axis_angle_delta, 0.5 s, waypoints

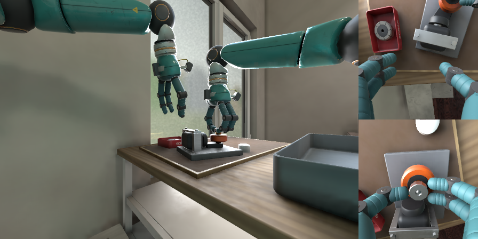R 616 -48 72, 0 -1 -100, -89 -46 1, 24, tips 0 -21 129, 12 20 130, -12 20 131. L 574 84 142, 29 -9 -95, -77 -61 -17, 64, tips 0 41 146, 12 -40 146, -12 -41 147. Base. Head 8 0. Camera 173 13 114, 99 14 0, 14 -99 0

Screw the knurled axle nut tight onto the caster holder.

right position: 0.0 0.0 0.1; rotation: 0.00 0.00 1.00 16.7; gripper: 1.7; thumb: 0.0 0.2 0.0; index: 0.0 -0.5 0.0; middle: 0.0 -0.6 -0.1
left position: 0.0 -0.1 -0.2; gripper: 6.4; thumb: 0.0 -0.1 0.0; index: 0.0 0.0 0.0; middle: 0.0 0.0 0.0
base: 0.0 0.0 0.0
head: 0.2 0.6
